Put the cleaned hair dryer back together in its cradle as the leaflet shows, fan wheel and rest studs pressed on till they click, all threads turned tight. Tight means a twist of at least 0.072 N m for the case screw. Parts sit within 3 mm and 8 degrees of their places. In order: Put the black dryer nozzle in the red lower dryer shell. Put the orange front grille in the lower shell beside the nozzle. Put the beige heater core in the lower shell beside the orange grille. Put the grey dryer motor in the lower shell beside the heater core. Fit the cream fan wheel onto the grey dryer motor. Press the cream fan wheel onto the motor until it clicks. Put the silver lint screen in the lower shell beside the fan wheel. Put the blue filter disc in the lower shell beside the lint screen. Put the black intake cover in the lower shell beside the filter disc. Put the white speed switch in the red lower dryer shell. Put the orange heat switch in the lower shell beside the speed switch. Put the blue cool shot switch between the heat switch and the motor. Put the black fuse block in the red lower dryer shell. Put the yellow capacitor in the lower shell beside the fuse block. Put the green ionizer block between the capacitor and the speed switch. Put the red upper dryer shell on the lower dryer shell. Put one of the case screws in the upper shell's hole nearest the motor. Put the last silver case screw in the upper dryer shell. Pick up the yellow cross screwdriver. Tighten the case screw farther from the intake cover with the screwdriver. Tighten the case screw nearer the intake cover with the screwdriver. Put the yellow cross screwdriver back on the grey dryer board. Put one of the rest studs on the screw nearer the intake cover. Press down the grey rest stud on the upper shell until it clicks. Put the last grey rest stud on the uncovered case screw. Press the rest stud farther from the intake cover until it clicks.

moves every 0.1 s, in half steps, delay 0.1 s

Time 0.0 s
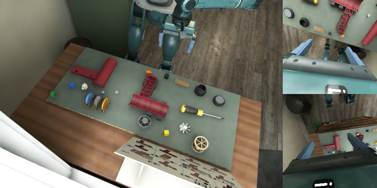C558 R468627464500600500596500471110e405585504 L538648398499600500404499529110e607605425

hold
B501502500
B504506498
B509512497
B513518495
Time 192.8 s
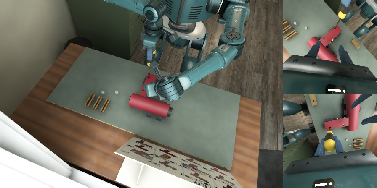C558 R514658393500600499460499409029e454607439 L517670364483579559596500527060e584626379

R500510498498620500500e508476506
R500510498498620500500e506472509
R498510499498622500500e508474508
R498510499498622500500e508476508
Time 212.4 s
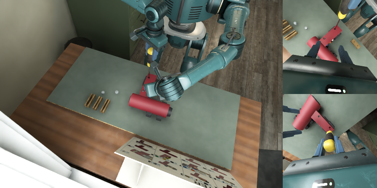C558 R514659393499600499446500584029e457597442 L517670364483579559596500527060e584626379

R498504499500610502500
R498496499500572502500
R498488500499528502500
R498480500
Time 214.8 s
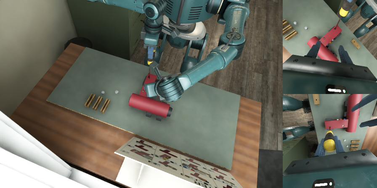C558 R514655393501600499490499401029e454611438 L517670364483579559596500527060e584626379

R502500500500382500500
R500500500500382502500
R500500500500382500500
R500500502500382500500e501502498
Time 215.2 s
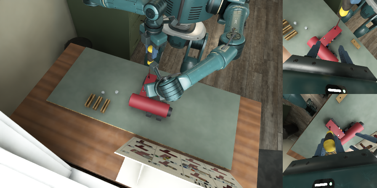C558 R514655393500600500568500427029e454615436 L517670364483579559596500527060e584626379

R500500500500390500500e504484501
R500498500500430500500
R502500500500474500500
R500500500
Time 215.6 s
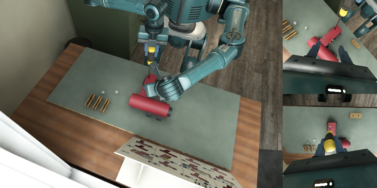C558 R514655393500600501600500490029e454614436 L517670364483579559596500527060e584626379

hold
hold
R500508500
R500518500
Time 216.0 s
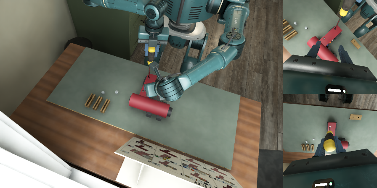C558 R514655393500600501600500493029e454615436 L517670364483579559596500527060e584626379

R500522500
R500520500
R500512500500510500500
R500508500500526500500
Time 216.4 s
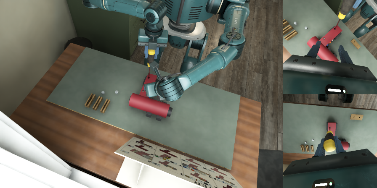C558 R515659393500600500600500492029e454616436 L517670364483579559596500527060e584626379

R500508500500562500500
R498508500500596500500e498486507
R498508500500614500500e498480509
R498508499500618500500
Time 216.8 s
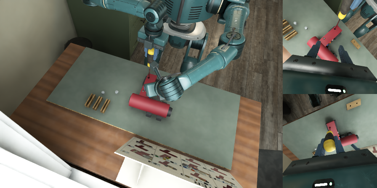C558 R514659393500600500583500444028e454615436 L517670364483579559596500527060e584626379

R498508499500618500500
R498508500500620500500
R498508500500620500500
R500508500500620500500e502478508
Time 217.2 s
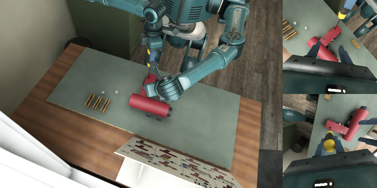C558 R514659393501600499512499401028e453611438 L517670364483579559596500527060e584626379

R500508500500620500500
R500508500500620500500
R500508500500620500500
R500506498500618500500
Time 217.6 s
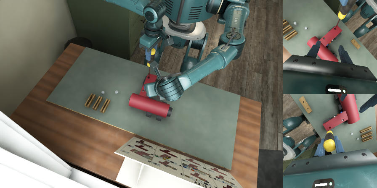C558 R514659393500600499432499427028e454607440 L517670364483579559596500527060e584626379

R500506500498620500500e508472508
R500506500498620500500
R500506498499620502500
R500506498500620500500
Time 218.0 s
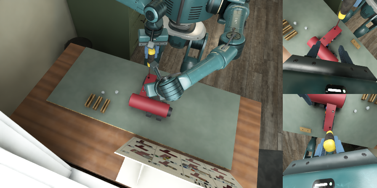C558 R514659393499600498400499503028e455601441 L517670364483579559596500527060e584626379

R500506498500622500500
R500506498499620502500e517468508
R500506498499620502500
R498506499499618502500
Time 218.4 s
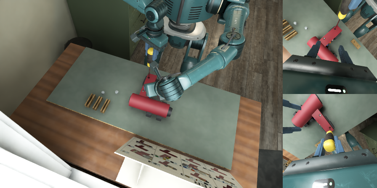C558 R514659393498600499437500578028e458596442 L517670364483579559596500527060e584626379

R498506499500620500500
R498504499500612502500
R500498498500572502500
R498488499
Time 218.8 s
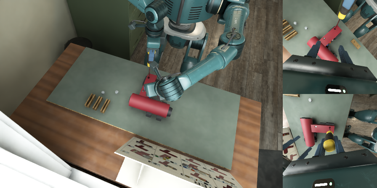C558 R514659393498600500513501599028e461591444 L517670364483579559596500527060e584626379

R498480500
R500478500
R502486500500490500500
R500494500500474500500e500498500
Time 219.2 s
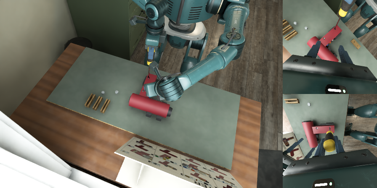C558 R514655393498600500517501599029e462589445 L517670364483579559596500527060e584626379

R500500500500438500500
R500500500500404500500
R500502500500388500500
R500500500500384500500
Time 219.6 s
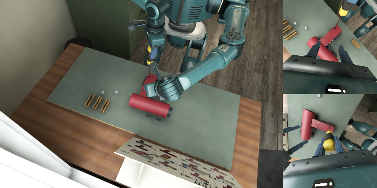C558 R514655393498600499475500597029e460591444 L517670364483579559596500527060e584626379

R500500502500382500500
R500500502500384500500e488522495
R500502500500382500500
R500500500500382500500
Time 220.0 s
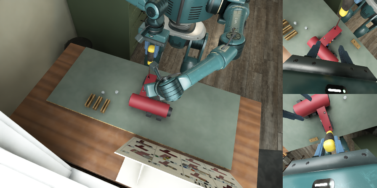C558 R514655393499600498407499536029e457597442 L517670364483579559596500527060e584626379

R500500498500382500500
R498500500500382500500
R500500500500384500500e494520493
R500500500500382500500
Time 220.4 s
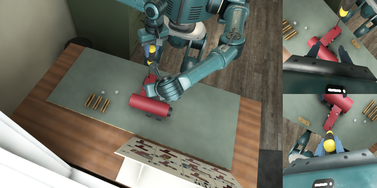C558 R514655393500600499412499453029e455603440 L517670364483579559596500527060e584626379

R500500500500380500500
R500500500500382500500
R500500498500384500500e499516494
R500500500500382500500
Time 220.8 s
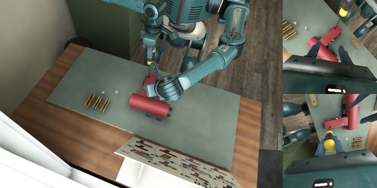C558 R514655393500600499479499402029e454608439 L517670364483579559596500527060e584626379

R500500500500382500500
R500500500500382500500
R502500500500384502500
R502500500500384500500
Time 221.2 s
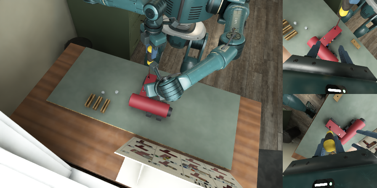C558 R514655393500600500560500420029e454612437 L517670364483579559596500527060e584626379

R500500500500382500500e502514493
R500500500500390500500
R500498500500430500500
R500500500500472500500
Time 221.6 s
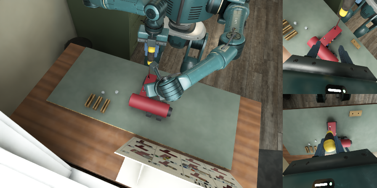C558 R515655393500600501599500487029e454616435 L517670364483579559596500527060e584626379

R500500500
hold
hold
R501508498
R501516498
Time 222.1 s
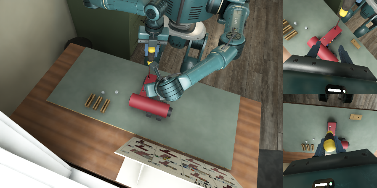C558 R515655393500600501600501493028e454616435 L517670364483579559596500527060e584626379

R500520500
R498518500498502500500
R498512500498510500500
R500506498500526500500
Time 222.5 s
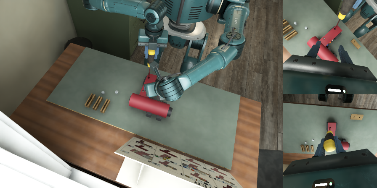C558 R515659393500600500600500491029e454618435 L517670364483579559596500527060e584626379

R498506499500562500500
R498506499500596500500e498484507
R498506500498614500500
R498506500499620502500
